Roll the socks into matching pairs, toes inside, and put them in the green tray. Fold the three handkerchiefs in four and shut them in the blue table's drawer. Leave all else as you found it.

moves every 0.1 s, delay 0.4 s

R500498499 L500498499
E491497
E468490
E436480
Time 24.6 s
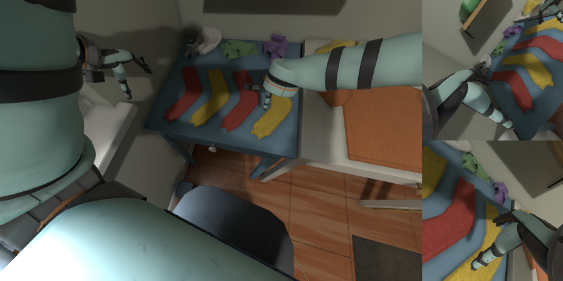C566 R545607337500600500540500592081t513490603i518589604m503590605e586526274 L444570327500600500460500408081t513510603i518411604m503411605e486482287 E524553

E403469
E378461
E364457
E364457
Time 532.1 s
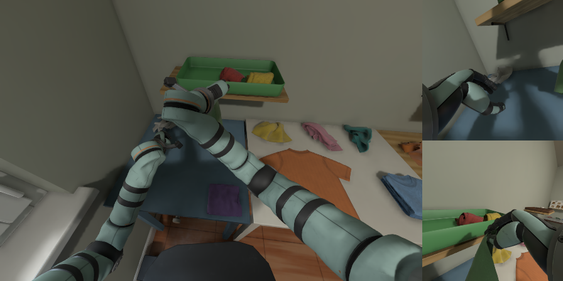C549 R508561355501563577586460531000t514540602i520545605m504544603e540591293 L463614345530585544556521420030t513481605i518440605m504438605e433622250 E497541

L524504484506490487500e507504488
L524504485507490487500i500501500e508504489
L523503487506491488500e508503491
L521503487506492489500e507502494
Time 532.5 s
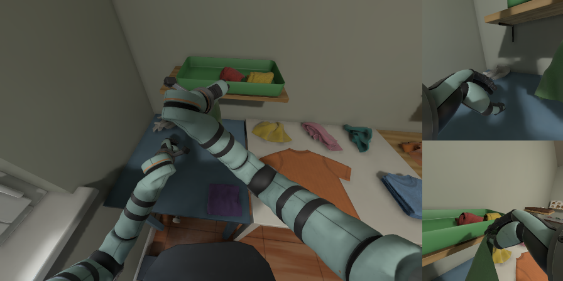C549 R508561355501563577586460531000t514540602i520545605m504544603e540591293 L473616340541574554570513430031t513482605i518439605m504439605e435624245 E497541

L519502488506492491500e509502493
L516501491505493492500
L511501494504496495500
L507501495502497497500
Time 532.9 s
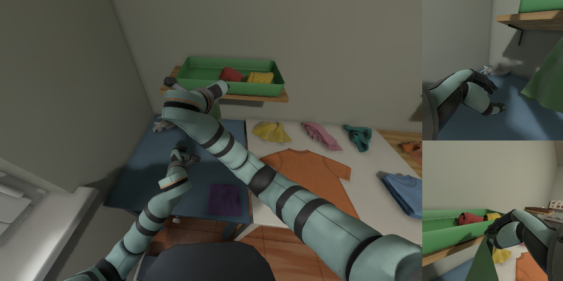C549 R508561355501563577586460531000t514540602i520545605m504544603e539591293 L482617335544562565580506440031t513482605i518439605m504439605e438625241 E497541

hold
hold
hold
R497499499e501496503 L500498500501500500500i500499500
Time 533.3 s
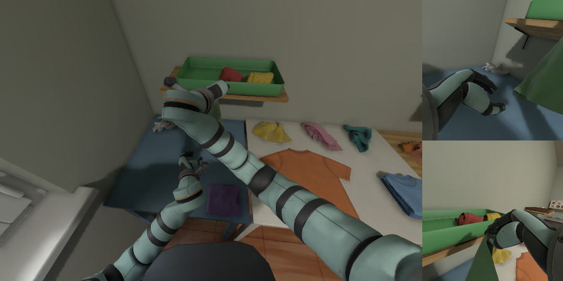C549 R508561355501563577586460531000t514540602i520545605m504544603e539591293 L489618331544551574586500449031t513482605i518440605m504439605e443626237 E497541

R494499500500501500500e499494504 L500498500502499499500t500502500i500497500m500498500
R490498501501502501500e494492503 L500498501503497498500
R485498502501502502500e491490503 L500497501503496498500t500503500m500498500
R482498503501502502500e489487504 L500496502504496498500t500503500i500497500m500497500
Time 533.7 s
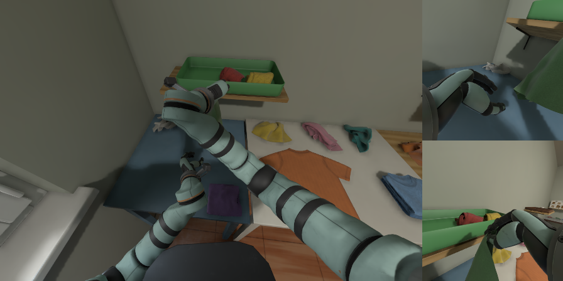C549 R508561355501563577586460531000t514540602i520545605m504544603e539591293 L489618331543550575587499450031t513482605i518440605m504439605e444626237 E497541

R480498504502502502500e487485503 L500497503505496498500i500498500
R479498504502503502500e485485502 L500497503505495498500t500504500i500496500m500496500
R480498504502503501500 L500496502505495498500t500502500i500498500m500498500
R481499503501502501500 L500497502505496498500t500504500i500496500m500496500
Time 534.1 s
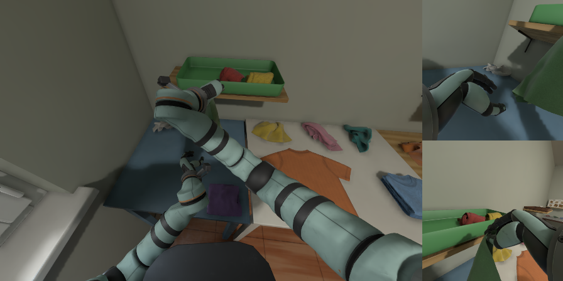C549 R502561356503563578588461528000t514540602i520545605m504544603e536586294 L489617332541546579589499454035t512484605i518437605m503437605e445626237 E497541

R484498502501502502500 L500497502504496498500t500502500i500498500m500498500
R489498501 L500497501503497499500t500503500i500497500m500497500
R493498500501500501500 L500498501502498500500
R497498500 L501498500
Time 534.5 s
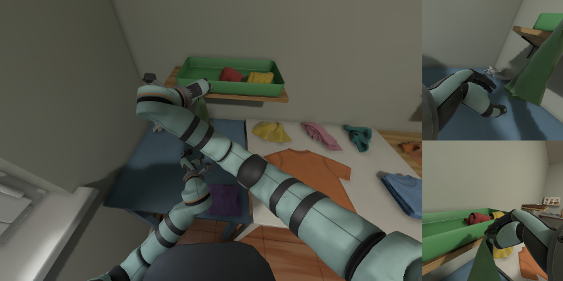C549 R494561358505561579589462524000t514540602i520545605m504544603e530581295 L489616333537539584592499460042t512487605i518434605m503433605e446626237 E497541

hold
hold
hold
hold
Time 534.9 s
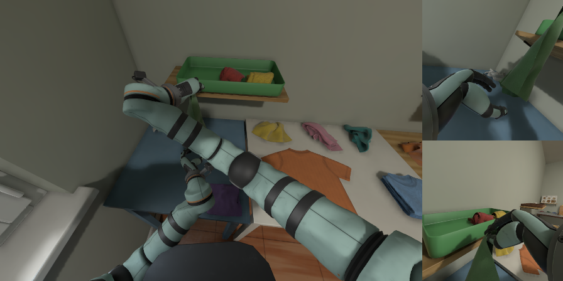C549 R488561360506560580590463521000t514540602i520545605m504544603e525578293 L488616334534534588593500464047t512490605i518430605m503430605e448626237 E497541

hold
R502498499
hold
hold
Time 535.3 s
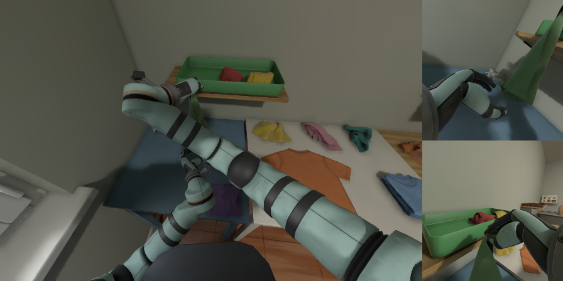C549 R488561360506560580590463521000t514540602i520545605m504544603e525578293 L488616334534534588593500464048t512490605i518430605m503430605e448626237 E497541

hold
hold
hold
hold
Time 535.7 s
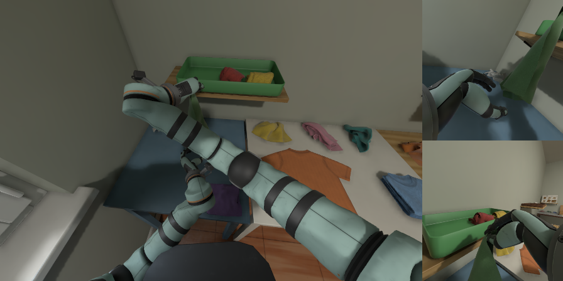C549 R488561360506560580590463521000t514540602i520545605m504544603e525578293 L488616334534534588593500464048t512490605i518430605m503430605e448626237 E497541

hold
hold
hold
hold
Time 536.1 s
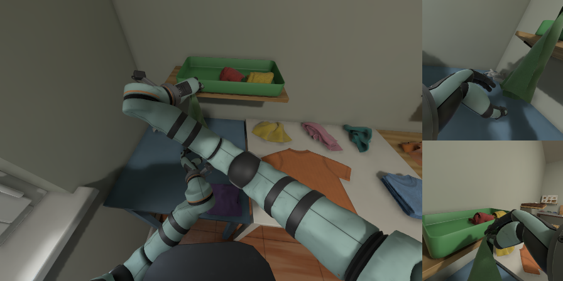C549 R488561360506560580590463521000t514540602i520545605m504544603e525578294 L488616334534534588593500464048t512490605i518430605m503430605e448626237 E497541

hold
hold
hold
hold
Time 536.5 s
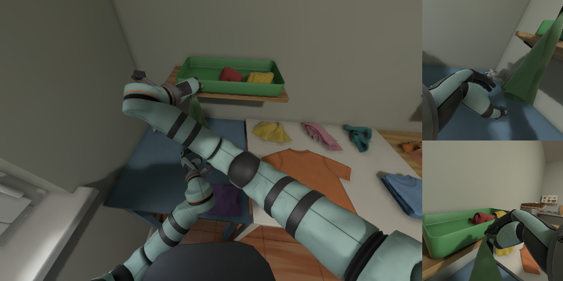C549 R488561360506560580590463521000t514540602i520545605m504544603e525578294 L488616334534534588593500464048t512490605i518430605m503430605e448626237 E497541

hold
hold
hold
hold
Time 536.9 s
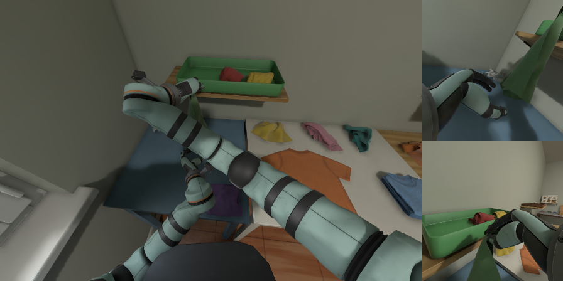C549 R488561360506560580590463521000t514540602i520545605m504544603e525578294 L488616334534534588593500464048t512490605i518430605m503430605e448626237 E497541

hold
hold
hold
hold
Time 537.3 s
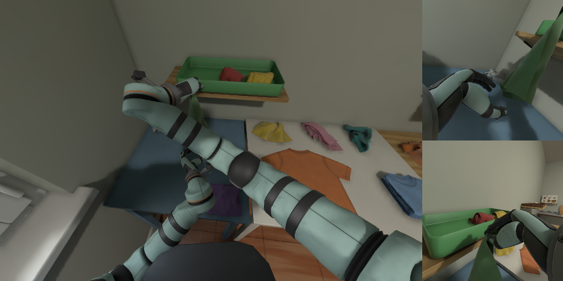C549 R488561360506560580590463521000t514540602i520545605m504544603e525578294 L488616334534534588593500464048t512490605i518430605m503430605e448626237 E497541

hold
hold
hold
hold
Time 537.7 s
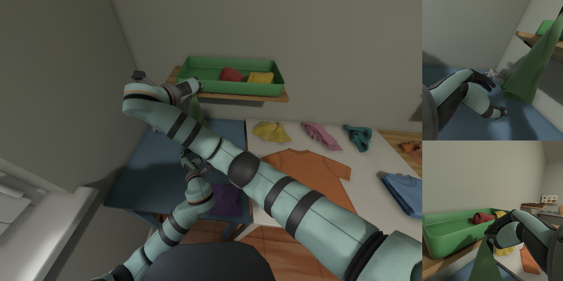C549 R488561360506560580590463521000t514540602i520545605m504544603e525578294 L488616334534534588593500464048t512490605i518430605m503430605e448626237 E497541

hold
hold
hold
hold
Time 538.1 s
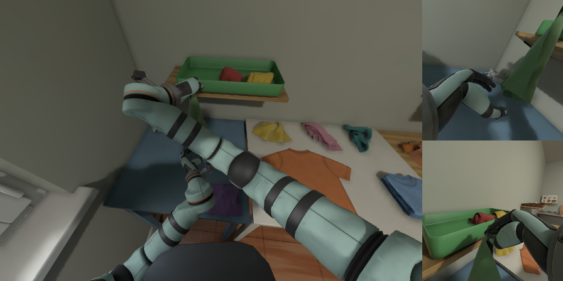C549 R488561360506560580590463521000t514540602i520545605m504544603e525578294 L488616334534534588593500464048t512490605i518430605m503430605e448626237 E497541

hold
hold
hold
hold
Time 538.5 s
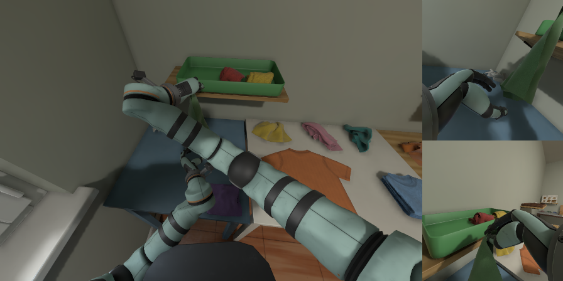C549 R488561360506560580590463521000t514540602i520545605m504544603e525578294 L488616334534534588593500464048t512490605i518430605m503430605e448626237 E497541

hold
hold
hold
hold
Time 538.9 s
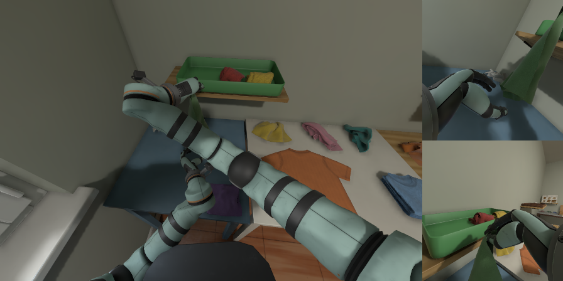C549 R488561360506560580590463521000t514540602i520545605m504544603e525578294 L488616334534534588593500464048t512490605i518430605m503430605e448626237 E497541

hold
hold
hold
hold
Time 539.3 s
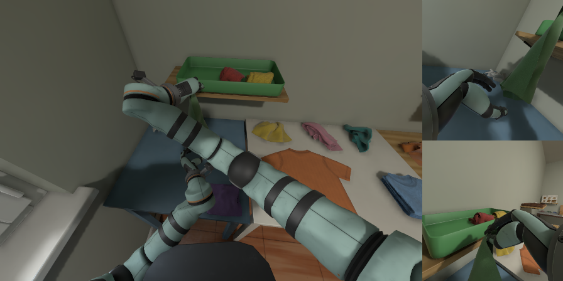C549 R488561360506560580590463521000t514540602i520545605m504544603e525578294 L488616334534534588593500464048t512490605i518430605m503430605e448626237 E497541

hold
R501497499 L501498499500501501500
R502495498 L501497499499502504500
R502492498 L502495498498503507500
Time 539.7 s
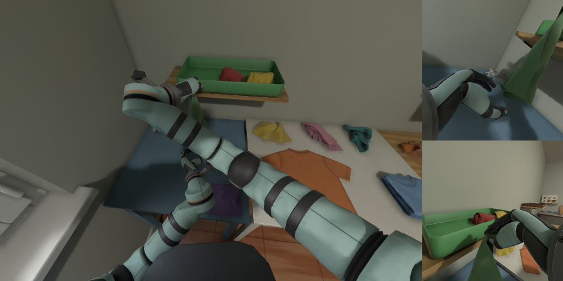C549 R488561360506560580590463521000t514540602i520545605m504544603e525578294 L488616334534534588593500464048t512490605i518430605m503430605e448626237 E497541

R503490499 L502493498498504510500
R504487499 L503492498498505513500
R504486498500499499500 L504491498497506515500e492498512
R504485498e504492506 L504491498497506516500
R505485499e505490507 L504491498498506517500
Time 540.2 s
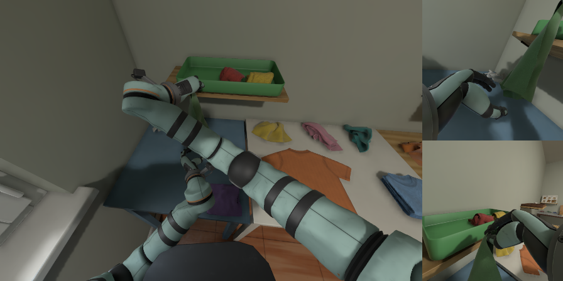C549 R489559360506560580590463521000t514540602i520545605m504544603e525577294 L489615334534539586592506461048t512490605i518430605m503430605e447625239 E497541

R505485498500499499500e503491506 L505490498498506517500
R504485498e502493504 L505490498499505517500
R504486498e502493504 L505491498499504517500
R504488498500500500500e503494504 L505491498500504516500
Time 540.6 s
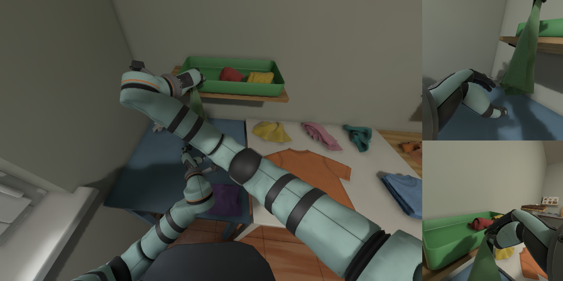C549 R490553360505560580590462522000t514540602i520545605m504544603e526574296 L490612333531550581584525453048t512490605i518430605m503430605e443624243 E497541

R505489499499499500500e503494504 L505491498500503516500
R505490499499499499500e504495503 L506491499501502516500
R505490498e503496503 L507491499502502517500
R505490498500499500500 L507490499502502518500
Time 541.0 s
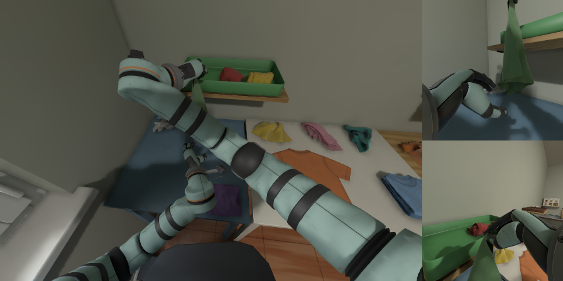C549 R492548359505560580589461523000t514540602i520545605m504544603e527572297 L492609333524558578573542447048t512490605i518430605m503430605e442623247 E497541

R505490498500499500500 L507490499503501518500
R505490498500499499500 L508491499504500518500
R504491498 L507491499505499517500
R504491498499499499500 L507491499506499516500
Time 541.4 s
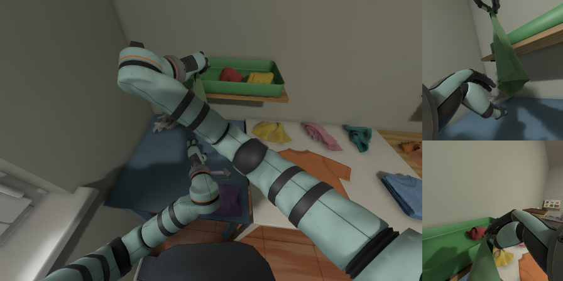C549 R493544359505561579589461525000t514540602i520545605m504544603e528570299 L494605333509561579556562445048t512490605i518430605m503430605e441621254 E497541

R504492498 L506493499506499514500e499493513
R504493498 L506493500506498512500e500493512
R504493498 L505494500506498510500e501494509
R503494499500499500500 L504495499505499508500e501496507
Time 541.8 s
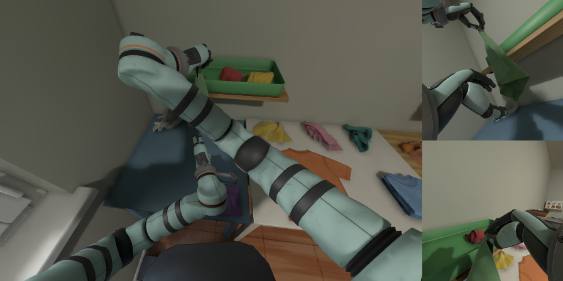C549 R495540359504561579588460527000t514540602i520545605m504544603e528568299 L496601333493556582537578450048t512490605i518430605m503430605e442619259 E497541

R502496499 L503496499504499505500e500498505
R502497498 L502497499502499503500
hold
L501498499
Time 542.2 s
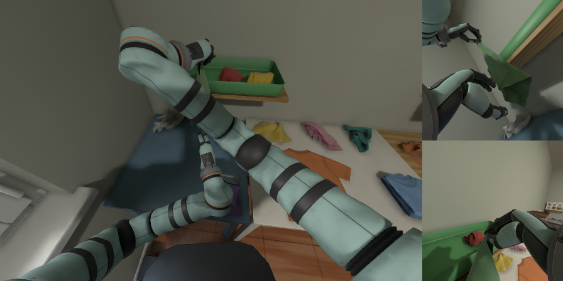C549 R497538359504562578587460527000t514540602i520545605m504544603e529568300 L498599333482548586525587457048t512490605i518430605m503430605e442617262 E497541

hold
hold
R501498499 L501498499502500501500
R501497499500500499500 L502497499504500503500
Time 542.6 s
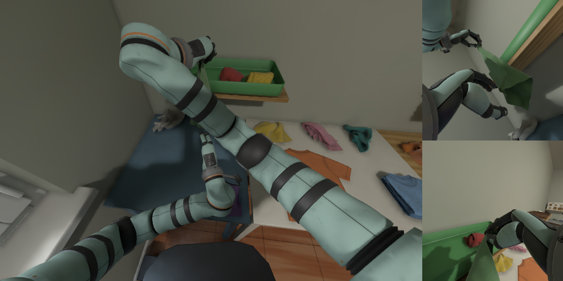C549 R497537359503562578587460528000t514540602i520545605m504544603e529567300 L499598333479543588521590461048t512490605i518430605m503430605e443616264 E497541

R502495499 L503496500506500504500
R503494498 L504495500509501506500
R504494498499499500500 L506493499512501507500
R504493498 L506493500513500507500
R504493498 L506493500514500507500
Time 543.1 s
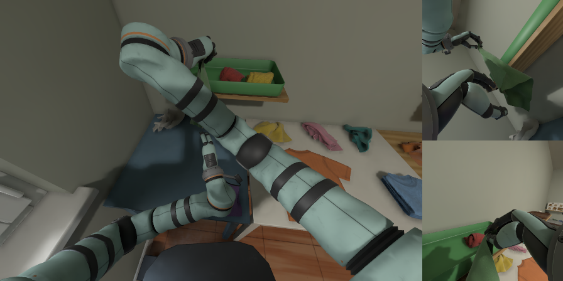C549 R497537359504562578587459528000t514540602i520545605m504544603e529567300 L499597333477539589518592464048t512490605i518430605m503430605e443616265 E497541

R504493498500499499500 L506493500515500507500
R504493498 L506493501515500506500e502491512
R504493498 L506493501515500505500
R503494499 L506493501513500504500
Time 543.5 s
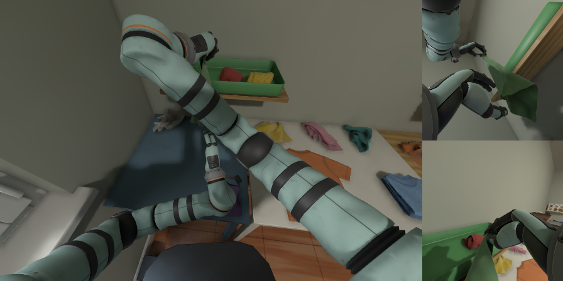C549 R499534358503563578587460529000t514540602i520545605m504544603e530566300 L501595334475520595508598481048t512491605i518430605m503430605e442614268 E497541

R503494499500499499500 L505494500511500503500
R502495498 L503495500508500501500
R502497498 L502497499505500501500
L501498499
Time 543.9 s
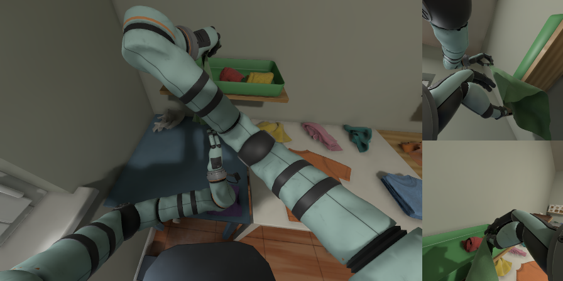C549 R500532358503563578586459530000t514540602i520545605m504544603e530565301 L504592334474496596499600504048t512491605i518430605m503430605e444611272 E497541

L500498499501500500500
hold
hold
L501496502501501500500
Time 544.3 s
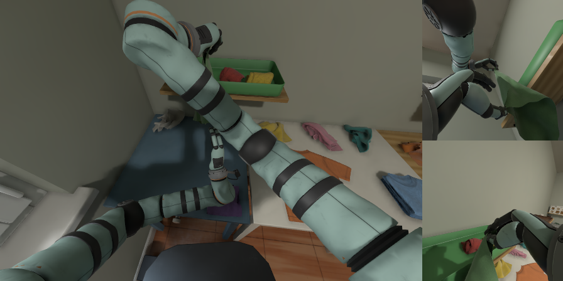C549 R501531358503563578585458531000t514540602i520545605m504544603e531565301 L505590335474485595497599515048t512491605i518430605m503430605e445610273 E497541

L502493505503501500500i500501500m500501500
L502490508504501501500
L502488511505502501500t501499500m500501500
L502487512506502501500
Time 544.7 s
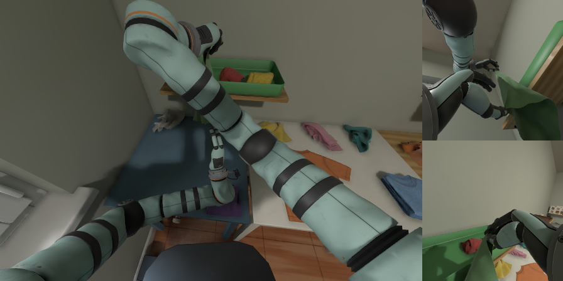C549 R501531358503563578585458531000t514540602i520545605m504544603e531565301 L505590335474484595497599516048t512491605i518430605m503430605e445610274 E497541

L503486511506502501500
R500498498 L502488508505501501500
L501491505503501501500
L500492503503501501500
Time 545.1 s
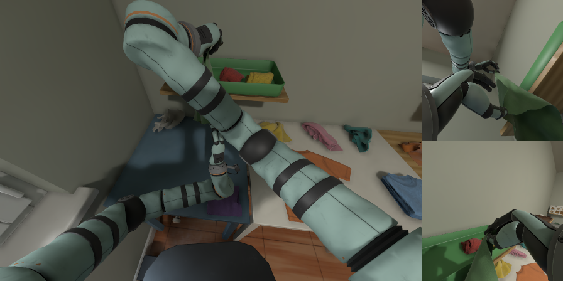C549 R501531358503563578585458531000t514540602i520545605m504544603e531565301 L506586339476479595497598521047t512491605i518431605m503431605e446607276 E497541

L500492503503501501500
L500493503502501500500
L499493503502501500500
L499493503
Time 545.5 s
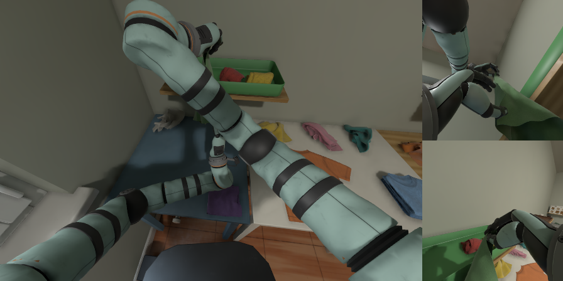C549 R501531358503563578585458531000t514540602i520545605m504544603e531565301 L506581343478471593496596529047t513490605i518431605m503431605e447604280 E497541

L500492503
L500492502501500500500i500501500m500501500
L499492502m500501500
L499492503t500495500i500503500m500502500
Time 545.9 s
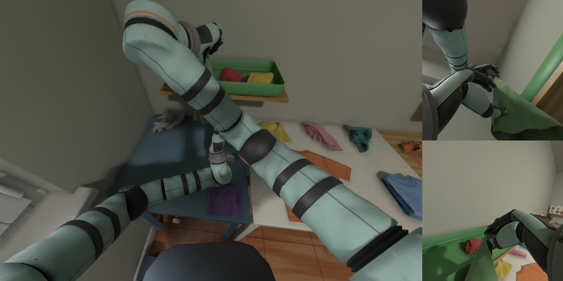C549 R501531358503563578585458531000t514540602i520545605m504544603e531565301 L506579344480468592496595532047t513490605i518431605m503431605e447603281 E497541

L500492502501500501500t500499500i500501500m500501500
L500494501
L500496500
L500497500
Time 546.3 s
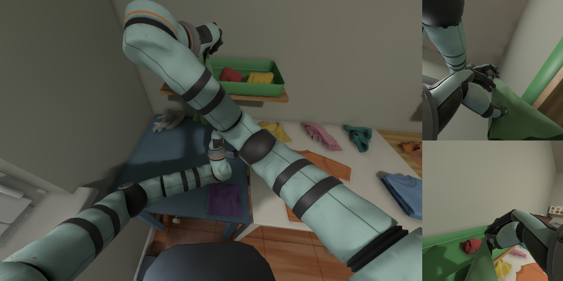C549 R501531358503563578585458531000t514540602i520545605m504544603e531565301 L506576346480467592496594533046t513490605i518432605m503432605e446601283 E497541

hold
hold
hold
hold
